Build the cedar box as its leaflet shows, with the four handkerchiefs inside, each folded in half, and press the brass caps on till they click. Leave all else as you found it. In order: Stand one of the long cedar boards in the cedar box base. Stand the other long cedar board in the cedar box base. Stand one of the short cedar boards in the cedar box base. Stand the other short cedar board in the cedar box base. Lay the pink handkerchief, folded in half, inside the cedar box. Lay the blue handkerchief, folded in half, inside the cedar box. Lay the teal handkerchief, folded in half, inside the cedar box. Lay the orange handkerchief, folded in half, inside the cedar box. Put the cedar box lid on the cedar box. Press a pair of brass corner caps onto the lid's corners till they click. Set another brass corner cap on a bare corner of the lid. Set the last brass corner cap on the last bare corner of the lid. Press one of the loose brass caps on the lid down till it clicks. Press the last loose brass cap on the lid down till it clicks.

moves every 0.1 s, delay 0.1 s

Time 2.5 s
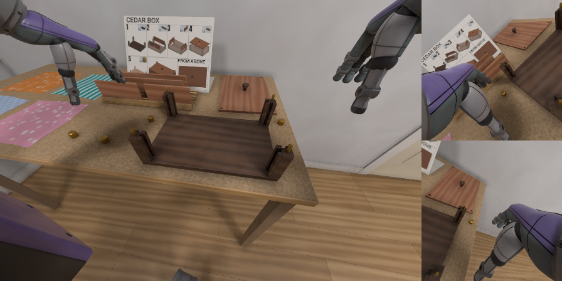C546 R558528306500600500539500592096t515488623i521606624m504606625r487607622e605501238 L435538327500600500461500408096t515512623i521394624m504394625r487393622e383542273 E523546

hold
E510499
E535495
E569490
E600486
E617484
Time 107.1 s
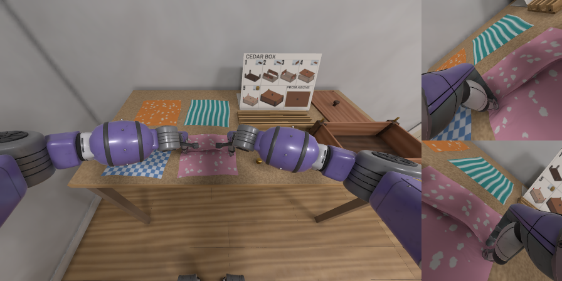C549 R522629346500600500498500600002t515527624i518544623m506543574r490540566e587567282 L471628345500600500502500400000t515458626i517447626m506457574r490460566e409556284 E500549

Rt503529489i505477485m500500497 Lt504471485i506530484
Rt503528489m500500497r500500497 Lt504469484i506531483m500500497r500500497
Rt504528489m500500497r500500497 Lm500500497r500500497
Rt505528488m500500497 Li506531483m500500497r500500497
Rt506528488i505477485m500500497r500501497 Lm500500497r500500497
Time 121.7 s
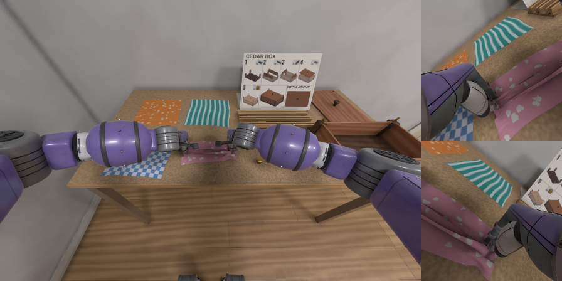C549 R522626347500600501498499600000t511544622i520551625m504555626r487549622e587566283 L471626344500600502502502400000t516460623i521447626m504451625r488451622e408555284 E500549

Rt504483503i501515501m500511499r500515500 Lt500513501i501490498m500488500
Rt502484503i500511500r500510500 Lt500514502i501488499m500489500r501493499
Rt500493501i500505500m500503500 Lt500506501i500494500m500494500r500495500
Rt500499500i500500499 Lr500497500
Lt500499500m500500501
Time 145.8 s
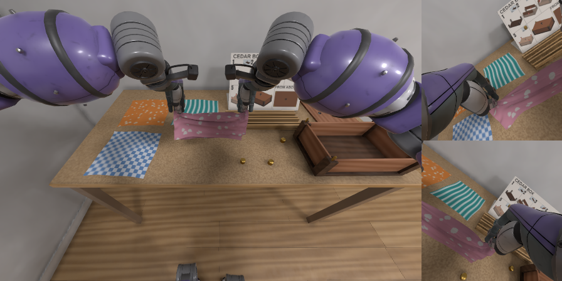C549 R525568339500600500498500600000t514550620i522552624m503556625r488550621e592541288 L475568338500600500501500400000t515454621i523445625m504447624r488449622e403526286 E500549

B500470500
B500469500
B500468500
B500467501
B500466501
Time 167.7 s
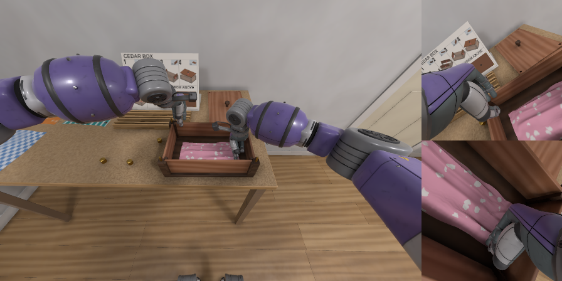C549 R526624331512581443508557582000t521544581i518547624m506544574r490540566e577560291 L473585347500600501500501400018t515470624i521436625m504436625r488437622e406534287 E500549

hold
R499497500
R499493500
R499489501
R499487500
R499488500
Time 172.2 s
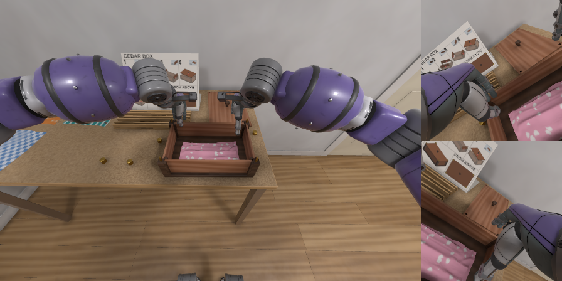C549 R523585347500600500500500600096t515487623i521603625m504606625r487607622e590547289 L473585347500600501500501400018t515470624i521436625m504436625r488437622e405534287 E500549

B500505500
B500506500
B500508500
B500510500
B500511500
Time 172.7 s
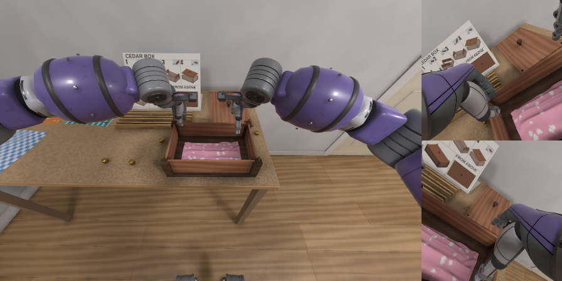C549 R523585347500600500500500600096t515487623i521603625m504606625r487607622e590547289 L473585347500600501500501400018t515470624i521436625m504436625r488437622e405534286 E500549

B500512500
B500514500
B500516500
B500517500
B500518499
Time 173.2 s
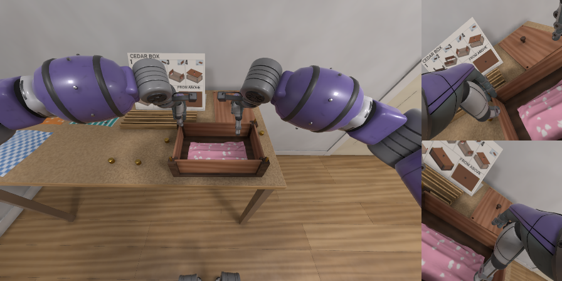C549 R523585347500600500500500600096t515487623i521603625m504606625r487607622e589547289 L473585347500600501500501400018t515470624i521436625m504436625r488437622e405534286 E500549

B500520499
B500521500
B500522500
B500524500
B500525500
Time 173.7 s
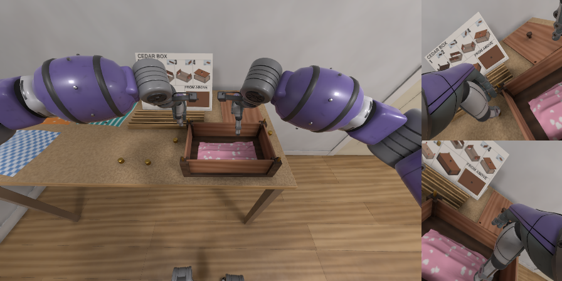C549 R523585347500600500500500600096t515487623i521603625m504606625r487607622e589547289 L473585347500600501500501400018t515470624i521436625m504436625r488437622e404534286 E500549

B500526500
B500527500
B500529499
B500530499
B500531500
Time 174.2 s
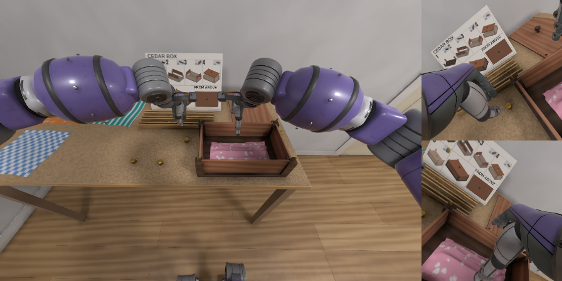C549 R523585347500600500500500600096t515487623i521603625m504606625r487607622e589547289 L473585347500600501500501400018t515470624i521436625m504436625r488437622e404534287 E500549

B500532500
B501533500
B501534500
B500535500
B500535499
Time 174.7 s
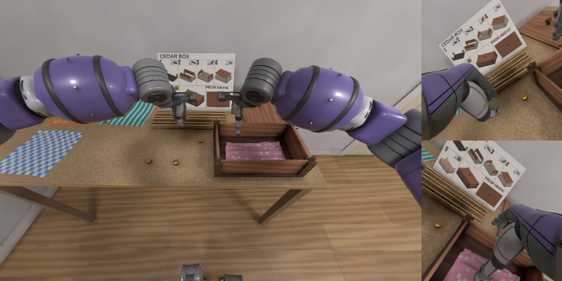C549 R523585347500600500500500600096t515487623i521603625m504606625r487607622e588547289 L473585347500600501500501400018t515470624i521436625m504436625r488437622e404534286 E500549

B500536499
B500537500
B500538500
B500539500
B500539499
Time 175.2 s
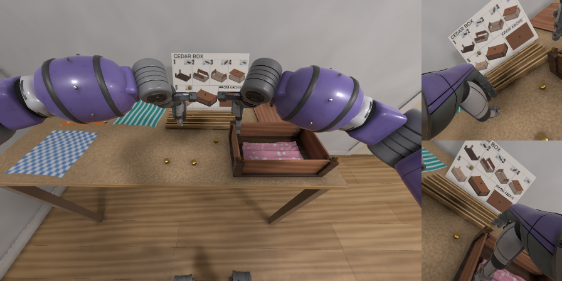C549 R523585347500600500500500600096t515487623i521603625m504606625r487607622e590547289 L473585347500600501500501400018t515470624i521436625m504436625r488437622e406534286 E500549

B500540499
B500540500
B500540500
B500540500
B500542499
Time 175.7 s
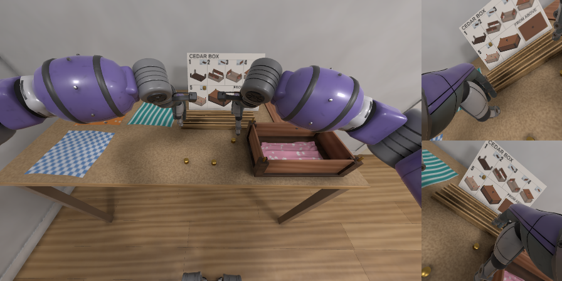C549 R523585347500600500500500600096t515487623i521603625m504606625r487607622e590547289 L473585347500600501500501400018t515470624i521436625m504436625r488437622e405534286 E500549

B500541499
B500542500
B500542500
B501543500
B501542499
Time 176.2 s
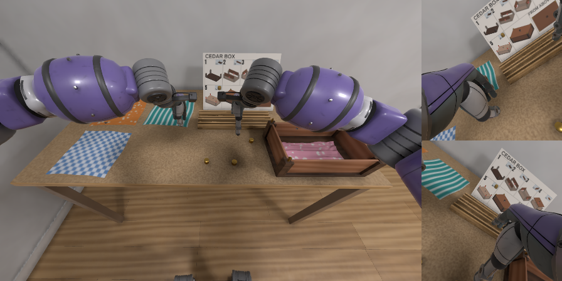C549 R523585347500600500500500600096t515487623i521603625m504606625r487607622e588547289 L473585347500600501500501400018t515470624i521436625m504436625r488437622e403534287 E500549

B500542499
B500542500
B500541500
B500542500
B500542499
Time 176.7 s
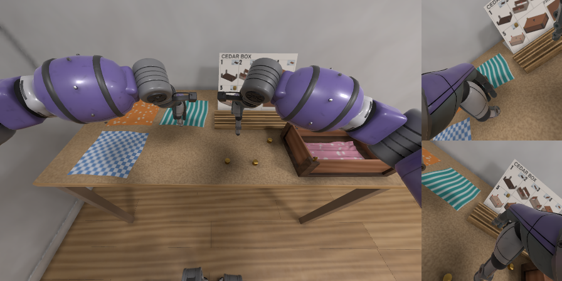C549 R523585347500600500500500600096t515487623i521603625m504606625r487607622e588547289 L473585347500600501500501400018t515470624i521436625m504436625r488437622e403534287 E500549

B500542499
B500541500
B500541500
B500540500
B500540499
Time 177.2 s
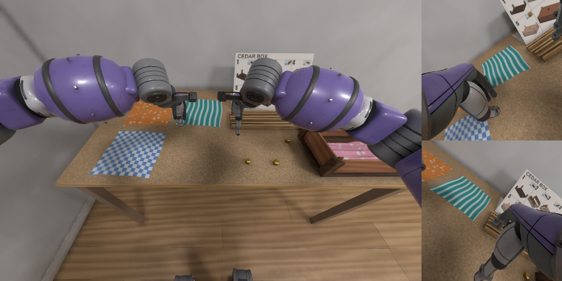C549 R523585347500600500500500600096t515487623i521603625m504606625r487607622e588547289 L473585347500600501500501400018t515470624i521436625m504436625r488437622e403534287 E500549

B500539500
B500538500
B500537500
B500537499
B500536499
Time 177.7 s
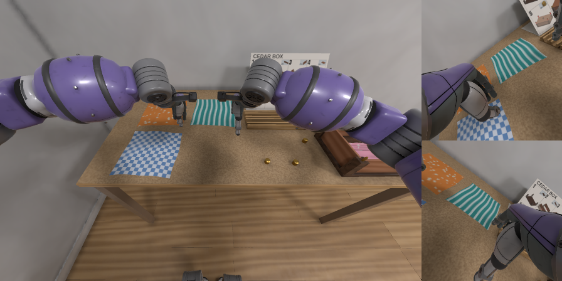C549 R523585347500600500500500600096t515487623i521603625m504606625r487607622e590547289 L473585347500600501500501400018t515470624i521436625m504436625r488437622e406534287 E500549

B500535500
B500535500
B501535500
B501533499
B500532500
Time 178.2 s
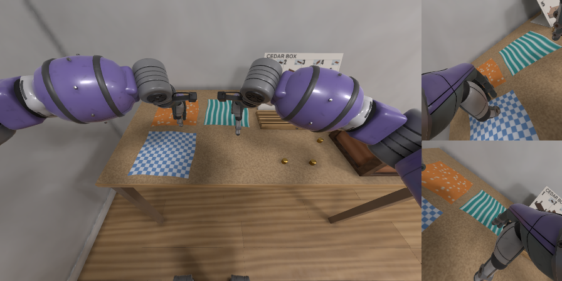C549 R523585347500600500500500600096t515487623i521603625m504606625r487607622e591547289 L473585347500600501500501400018t515470624i521436625m504436625r488437622e406534287 E500549

B500531500
B500530500
B500529499
B500528499
B500527500
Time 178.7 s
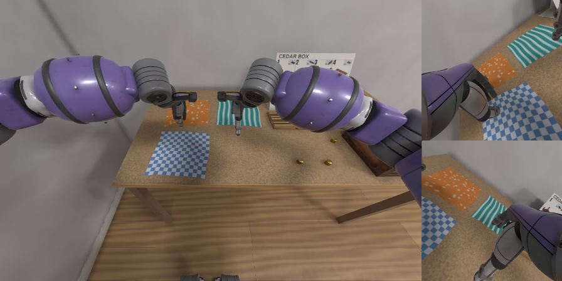C549 R523585347500600500500500600096t515487623i521603625m504606625r487607622e590547289 L473585347500600501500501400018t515470624i521436625m504436625r488437622e406534286 E500549

B500525500
B500524500
B500523500
B500521500
B500520500
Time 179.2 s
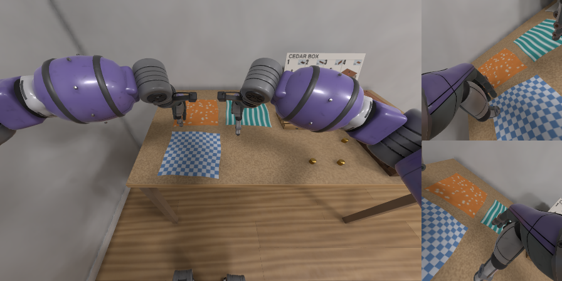C549 R523585347500600500500500600096t515487623i521603625m504606625r487607622e589547289 L473585347500600501500501400018t515470624i521436625m504436625r488437622e405534286 E500549

B500519500
B500518500
B500516499
B500514499
B500513500
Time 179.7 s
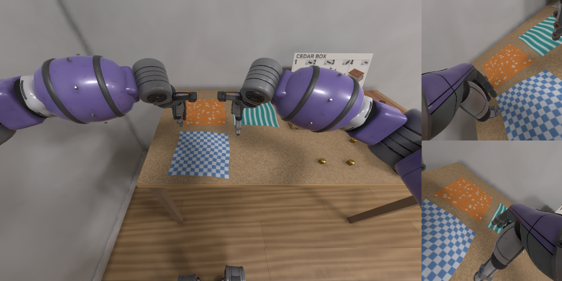C549 R523585347500600500500500600096t515487623i521603625m504606625r487607622e590547289 L473585347500600501500501400018t515470624i521436625m504436625r488437622e406534287 E500549

B500512500
B500510500
B500508500
B500507500
B500505500
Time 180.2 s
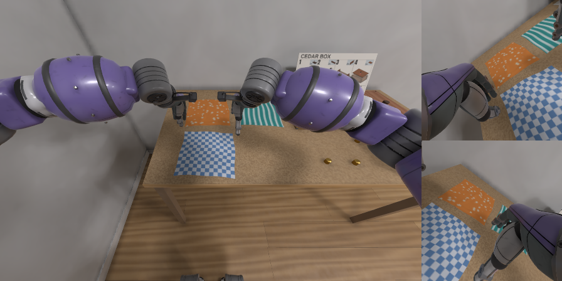C549 R523585347500600500500500600096t515487623i521603625m504606625r487607622e590547289 L473585347500600501500501400018t515470624i521436625m504436625r488437622e405534287 E500549

B500504500
hold
hold
hold
hold
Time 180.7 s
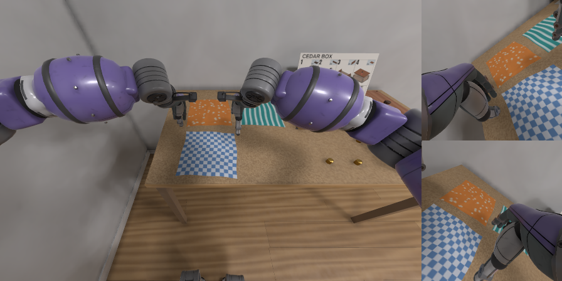C549 R523585347500600500500500600096t515487623i521603625m504606625r487607622e590547289 L473585347500600501500501400018t515470624i521436625m504436625r488437622e406534286 E500549

hold
hold
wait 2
R500502500t500512502i500496500m500495500r500495500 L500502500t500506500i500494500m500494500r500493500
R500505499t500517502i500490500m500489500r500490500 L500505500t500512500i500489500m500488500r500488500
R500509499t500517501i500491500m500488500r500489500 L500509500t500514500i500487500m500487500r500487500
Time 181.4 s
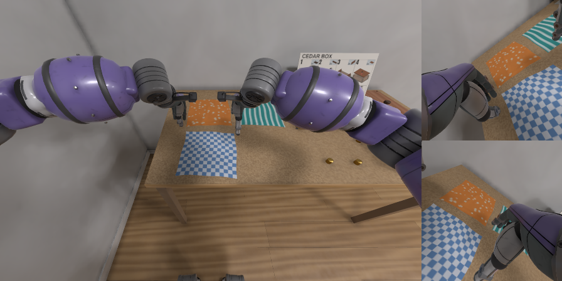C549 R523586347500600500500500600092t515494624i521599626m504603625r487603622e590548289 L473586347500600501500501400024t515473624i521433625m504433625r488433622e406534287 E500549

R500511498500501500500t500512500i500494499m500488500r500489500 L500511499500501500500r500491500
R501514498t500512500i500493499m500488500r500489500 L500514499
R501515498t500507500i500490500m500488500r500489500 L499516499
R501519498500501500500t500506500i500489500m500490500r500489500 L499519499500501500500
R501521498i500495500m500495500r500496500 L500521499
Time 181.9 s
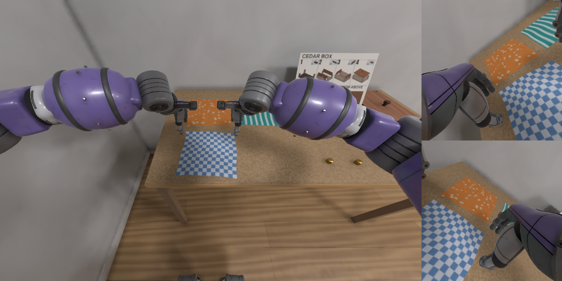C549 R523594346500600500502500600053t515514624i521583626m504581625r487583622e591552287 L473594347500600501499501400047t515485624i521422625m504422625r488421622e405539286 E500549

R500522497i500496500m500497500r500496500 L500522499500501500500
R500523497501501500500t500504500 L500523499500501500500
R501523497t500501500 L500522499e501508499
R501523497500501500500t500503500i500497500m500498500 L499523499500501500500e501508499
R501522497500501500500t500498500i500499500m500499500 L499522499e501509499
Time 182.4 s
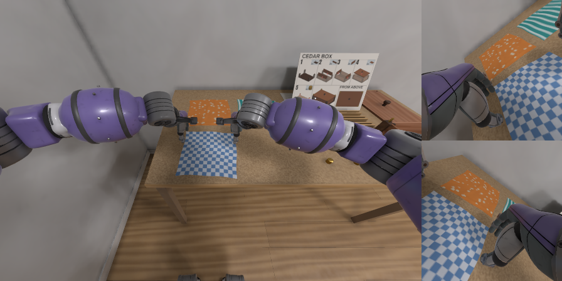C549 R523605345500600500503500600047t515517624i521579626m504579625r487579622e591558285 L473605346500600501497501400047t515485624i521422625m504422625r488421622e406544286 E500549

R500522496500501500500e499507497 L500523498500501500500e501510499
R500523497t500498500m500501500 L500523499
R501522497500501500500 L499522500500501500500
R501523497500501500500 L499523499500502500500
R501522498501502500500 L500522499
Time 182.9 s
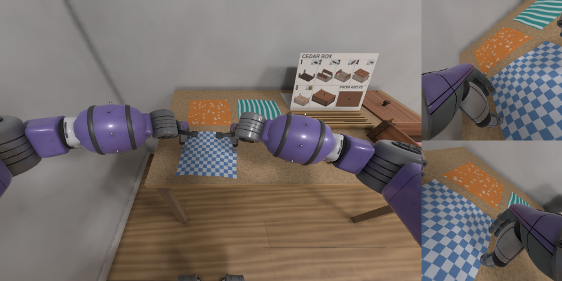C549 R524617343500600500505500600048t515516624i521578626m504578625r487579622e590563283 L473617346500600500495500400047t515485624i521422625m504422625r488421622e407550285 E500549

R500521498 L500520499
R500517499 L500517499
R501514499 L500514500
R500513499 L500512500
R500509500 L500509500
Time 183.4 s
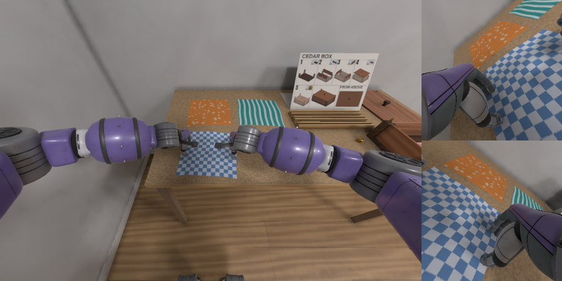C549 R524626342500600501507499600048t515516624i521578626m504578625r487579622e588567281 L473626346500600500494500400047t515485624i521422625m504422625r488421622e409554284 E500549

R500506500 L500507500
R500503500
hold
Lm500499501
hold
Rt500503500i500497500m500497500r500497500 Lt500497501i500502501m500502501r500503500
Rt500505500i500494500m500495500r500494500 Lt500495500i500505500m500505500r500505500
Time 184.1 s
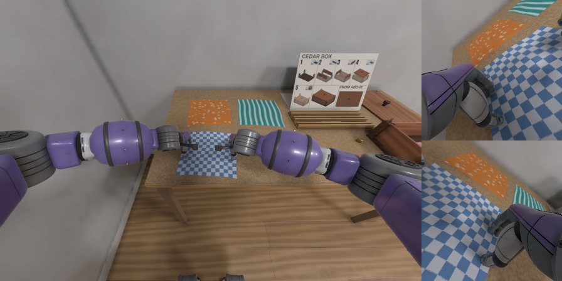C549 R524628343500600501507499600047t515515624i521576626m504577625r487578622e588568281 L473628346500600501494501400047t515485625i521423626m504423625r488423622e409555284 E500549

Lr500505500
Ri500494500m500495500r500494499 Lt500495500i500506500m500506500r500506500
Rt501505500i500494500m500495500r500494499 Lt500495500m500505500r500506500
Ri500493500m500495500r500494500 Li500504500m500505500r500506500
Rt501506500i500492499m500495500 L499502499500500500500t500495500i500505500m500506500r500506500
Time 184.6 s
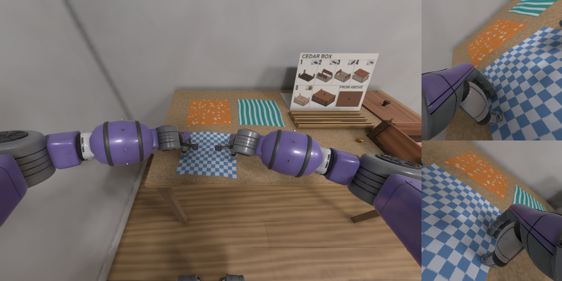C549 R524628343500600501507499600039t515517625i521572626m504570625r487569621e588568281 L473628346500600501494501400036t515480625i521430625m504428626r488431622e409555284 E500549

Rt500506500i500491499m500495500r500495500 Lt500495500i500505500m500506500r500506500
Rt500506500i500492499m500495500r500495500 Lt500494500i500505500m500506500r500506500
Rt500507500i500494500m500495500r500495500 Lt500494500i500505500m500506500r500506500
Rt501508500i500495500m500495500r500495500 Lt500493500i500505500m500506500r500506500
Rt501503499i500495500m500495500r500495500 Lt500492499i500505500m500507499r500506500
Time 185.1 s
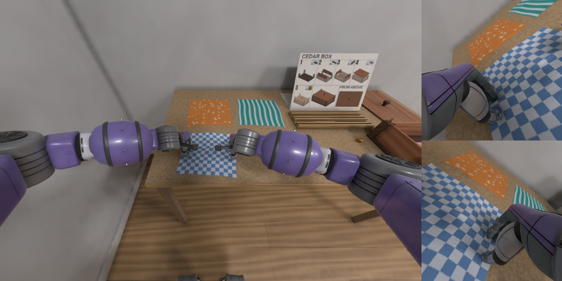C549 R524628342500600501506499600026t514520625i521560626m504562625r487561622e588568281 L473628346500600501494501400025t515476625i521438626m504435626r488441622e409555284 E500549

Ri500494500m500495500r500495500 Lt500492499i500506500m500507499r500506499
Ri500495500m500495500r500495500 Lt500492499i500506500m500507499r500506499
Ri500494500m500495500r500495500 Li500506500m500505500r500506500
Ri500493499m500495500r500495500 Lt501492499i500506499m500505500
Ri500493499m500494500r500494500 Lt501491499i500506499m500505500r500505500
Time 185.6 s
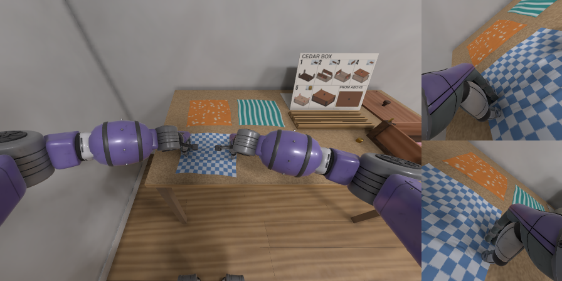C549 R524628343500600501507499600017t515522624i521554626m504555626r487554622e588568281 L473628345500600501494501400012t514473625i521447626m504444625r487450622e409555284 E500549

Ri500493498m500494500r500494500 Lt501490499i500505499m500505500
Rt500507500m500498499r500495500 Lt501489499i500504499m500505500
Rt501519496i499492497m500495497 Lt500489499m500505500
Rt502530491i498486493m501492495 Lt500487499m500504500
Rt500503501i500501501m500496501 Lt501486498i499503499
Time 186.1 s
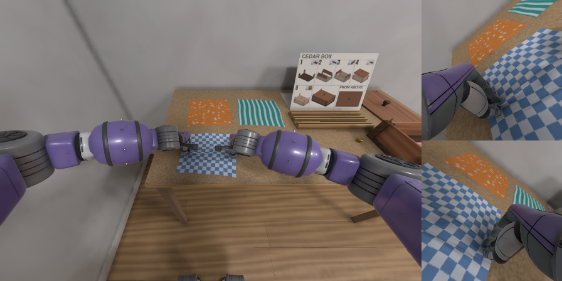C549 R524628343500600501506499600000t515533623i521545624m504548623r487547622e588568281 L473628345500600500494500400004t514471626i522451625m504452626r487453622e409555284 E500549

Rt500497502 L499503502t501485498
Rt501504500i500499500m500502501 Lt501487498
Rt502518495i499491496m500497498 Lt501487498
Rt503529489i498485493m501494496 Lt501485496m500503499
Rt504530487i497484492m501492496 Lt502474490i499509496m501506497
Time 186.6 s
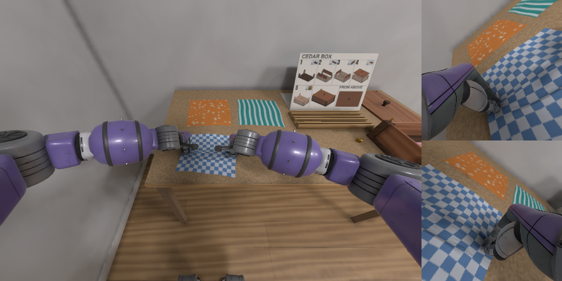C549 R524628343500600501506499600000t514538623i521544623m504547625r487547622e588568281 L473628346500600501494501400000t515464627i521451625m504453626r487453622e409555284 E500549

Lt504464483i498515493m501509495
Rt504527488 Lt504462481i498517492m501509494
Lt504463482
Rm499491495
hold
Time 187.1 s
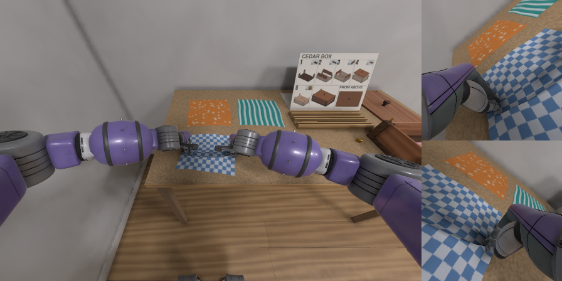C549 R524628342500600501506499600000t514539623i521544623m507547625r487547622e588568281 L473628346500600501494501400000t515461626i521450626m508453626r487453622e409555284 E500549

Rt504527487
Rt504527487
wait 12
R501500500e501496502 L499500500
R501497500 L499497500e499495502
R500493501 L499493500
R500489500 L499489500
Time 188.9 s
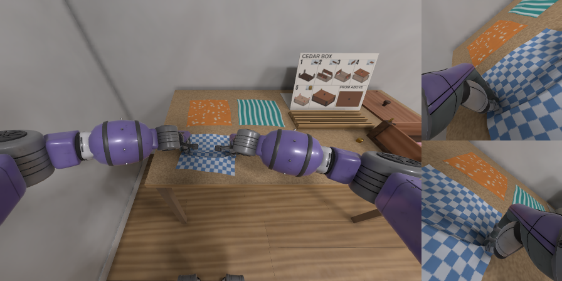C549 R524627342500600501506499600000t514539623i521544623m508547625r487547622e589566281 L473626345500600501494501400000t515461626i521450625m508452626r487453622e409554284 E500549

R501485500 L499485500
R501483500 L500483500
R501480501 L500480500
R500478500 L500478500
R500477500 L500476499e496486501
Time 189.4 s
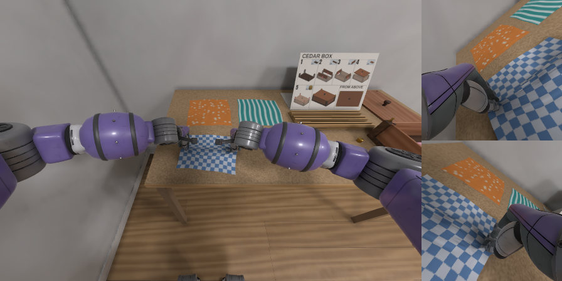C549 R524618342500600501506499600000t514539623i521544624m508547625r487547622e590563282 L473618345500600501494501400000t515462626i521450625m508452626r487453622e407549284 E500549

R500476500 L499476499e496485501
R500476499 L499476499
R500477499499499500500e503487504 L500477498
R501476500499498500500e503486504 L500475498500499500500
R500476499e503487503 L500476498500498500500
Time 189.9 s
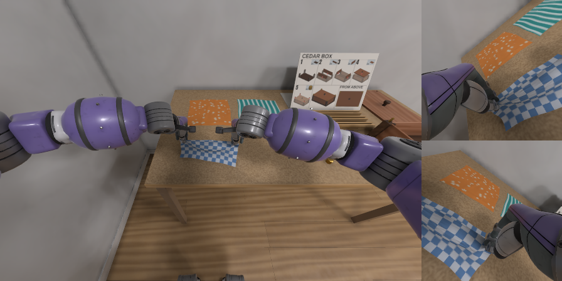C549 R524605342500600501506499600000t514539623i521544624m508547625r487547622e592557284 L473605345500600501494501400000t515461626i521450625m508452626r487453622e405543285 E500549

R500477499500499500500 L500477497499498500500
R500477499 L500477497
R500476499500498500500 L500477497500499500500
R500476499 L500477497500499500500
R500476499 L500476497500499500500
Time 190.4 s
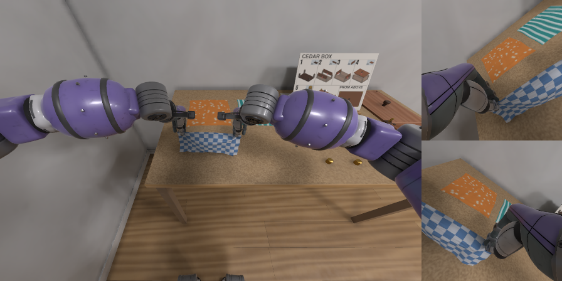C549 R524593342500600501503499600000t514539623i521544624m508547625r487547622e593551286 L473593343500600501497501400000t515461626i521450625m508452626r487453622e403537285 E500549

R500476499500499499500 L499476497499499500500
R500477499499498500500 L500476497499499500500e500485501
R500476500 L500476497500499500500
R501476499500499500500e501487503 L500476497500498500500
R500477499e501486503 L499477497
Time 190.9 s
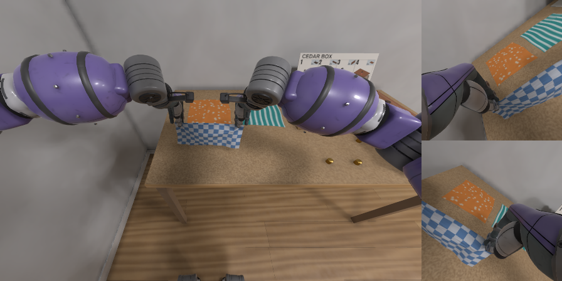C549 R524580341500600500501500600000t514539623i521544624m508547625r487547622e593546287 L473580341500600501499501400000t515461626i521450625m508452626r487453622e403531284 E500549

R500479499500499500500 L500479497
R500482500 L500481498500499501500
R500485500499499499500 L500485498
R500487500 L500487498
R500490499500499500500 L500491499
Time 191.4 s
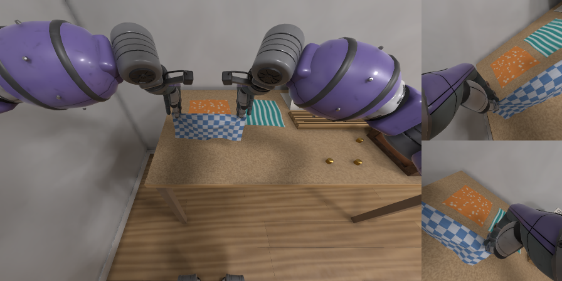C549 R524570341500600500499500600000t514539623i521544624m508547625r487547622e592540289 L473570340500600500501500400000t515461626i521450625m508452626r487453622e403526285 E500549

R500494499 L500494499
R501497500 L500497500
hold
hold
hold
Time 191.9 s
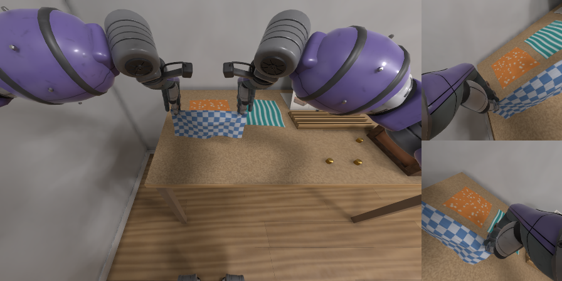C549 R524568341500600500498500600000t514539623i521544624m508547625r487547622e592540289 L473567340500600500501500400000t515461626i521450625m508452626r487453622e403526285 E500549

L500500500500499500500
hold
hold
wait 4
B500498500
B500496500
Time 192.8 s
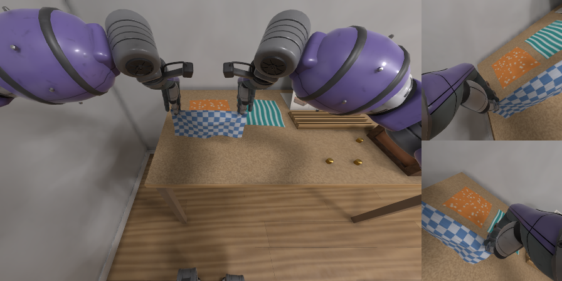C549 R524568341500600500498500600000t514539623i521544624m508547625r487547622e593540289 L473567340500600500502500400000t515461626i521450625m508452626r487453622e404526285 E500549

B500494500
B500492500
B500491500
B500490500
B500489500
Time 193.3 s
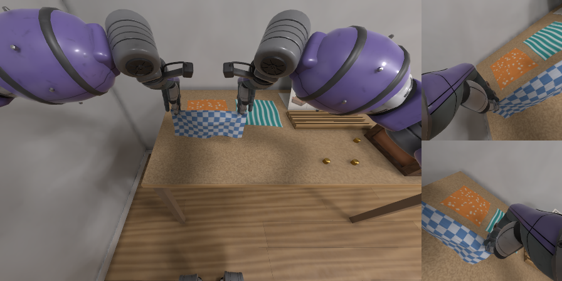C549 R524568341500600500498500600000t514539623i521544624m508547625r487547622e592540289 L473567340500600500502500400000t515461626i521450625m508452626r487453622e403526285 E500549

B500487501
B500486501
B500484500
B500482500
B500481500
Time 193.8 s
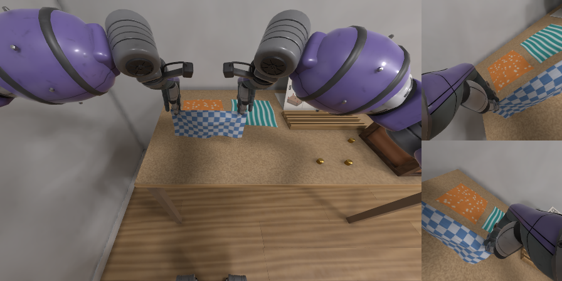C549 R524568341500600500498500600000t514539623i521544624m508547625r487547622e593540289 L473567340500600500502500400000t515461626i521450625m508452626r487453622e404526285 E500549

B500480500
B500479500
B499477501
B499476501
L500499499 B500475500
